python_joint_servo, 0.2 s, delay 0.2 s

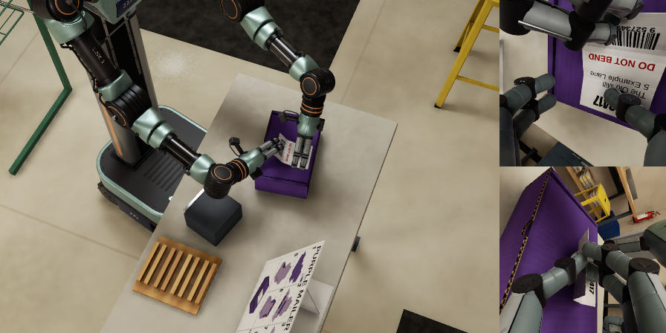R joints 29 3 52 71 -83 -72, 583 -45 113, 10 92 -37, 43 30 85, 0, tips 0 -4 145, 12 8 146, -12 6 146. L joints 50 -15 34 16 -73 -56, 656 -29 102, 12 -46 -88, -41 79 -46, 49, tips 0 30 143, 12 -36 146, -12 -36 147. Torso joints 809. Base. Camera 1200 -893 1767, -33 39 -86, 80 60 -3
right.servo_j([0.513, 0.045, 0.914, 1.243, -1.448, -1.265])
right.gripper.move(0.000)
right.move_thumb(0.000, -0.004, 0.145)
right.move_index(0.012, 0.008, 0.146)
right.move_middle(-0.012, 0.006, 0.146)
left.servo_j([0.875, -0.269, 0.593, 0.284, -1.280, -0.980])
left.gripper.move(0.049)
left.move_thumb(0.000, 0.030, 0.143)
left.move_index(0.012, -0.036, 0.146)
left.move_middle(-0.012, -0.036, 0.147)
torso.move(0.809)
base.move(0.000, 0.000, 0.000)

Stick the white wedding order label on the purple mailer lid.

right.servo_j([0.534, 0.043, 0.878, 1.242, -1.444, -1.278])
right.move_thumb(0.000, 0.006, 0.140)
right.move_index(0.012, 0.000, 0.142)
right.move_middle(-0.012, 0.000, 0.144)
left.servo_j([0.893, -0.261, 0.519, 0.314, -1.231, -1.007])
left.gripper.move(0.071)
left.move_thumb(0.000, 0.053, 0.147)
torso.move(0.808)
